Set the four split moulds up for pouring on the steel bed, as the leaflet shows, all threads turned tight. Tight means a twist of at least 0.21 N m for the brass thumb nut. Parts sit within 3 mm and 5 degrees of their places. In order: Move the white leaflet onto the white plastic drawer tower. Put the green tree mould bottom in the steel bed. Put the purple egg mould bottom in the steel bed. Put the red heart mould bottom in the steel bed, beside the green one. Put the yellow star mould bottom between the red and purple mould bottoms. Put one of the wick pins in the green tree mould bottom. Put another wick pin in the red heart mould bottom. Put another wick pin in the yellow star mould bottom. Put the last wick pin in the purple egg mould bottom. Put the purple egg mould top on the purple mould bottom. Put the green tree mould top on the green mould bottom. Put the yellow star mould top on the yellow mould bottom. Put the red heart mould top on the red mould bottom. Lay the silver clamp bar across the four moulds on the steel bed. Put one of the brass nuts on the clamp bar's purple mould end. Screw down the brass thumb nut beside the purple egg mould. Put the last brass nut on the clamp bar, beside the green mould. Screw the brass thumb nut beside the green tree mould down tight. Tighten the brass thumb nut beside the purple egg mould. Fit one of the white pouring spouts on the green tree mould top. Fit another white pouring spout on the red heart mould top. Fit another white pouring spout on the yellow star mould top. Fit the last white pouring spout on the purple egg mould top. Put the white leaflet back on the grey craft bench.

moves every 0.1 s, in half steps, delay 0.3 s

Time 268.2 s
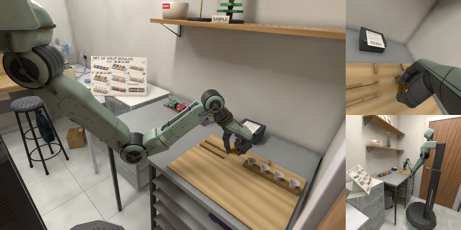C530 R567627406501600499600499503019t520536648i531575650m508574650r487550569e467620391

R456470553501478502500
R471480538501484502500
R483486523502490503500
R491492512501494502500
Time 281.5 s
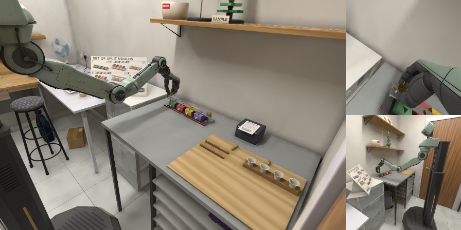C530 R501629561500600500573500568019t519536648i531575649m508574650r487552568e428598476

R500510500
R500510500
R500510500
R500510500
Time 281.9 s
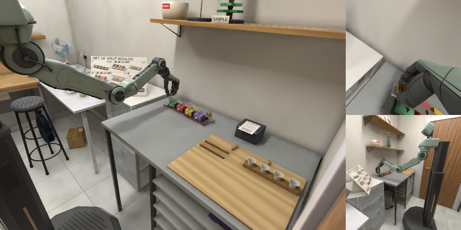C530 R501631561500600500573500568019t519536648i531575649m508574650r487552568e427599476

R500508500
R500506500
hold
R502502499
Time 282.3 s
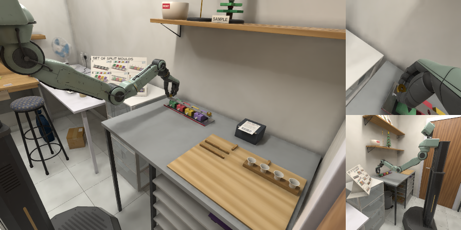C530 R501633561500600500573500568019t520536648i531575649m508573650r487552568e427599476

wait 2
Rt500512497i499494498m500495498
Rt500501500i500499500m500499500
Rt500499500i500501500m500501500
hold
Rt500500499i500501500m500501500
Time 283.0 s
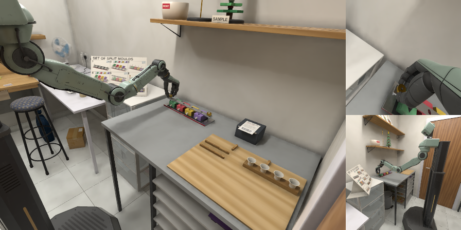C530 R501633561500600500573500568021t520535649i531576650m508574650r487552568e427600475

Ri500501500m500501500
Rt500496500i500505500m500505500
Rt500494500i500507500m500508500r500498505
Rm500507500r500499506
Rt500498500i500502500r500499506
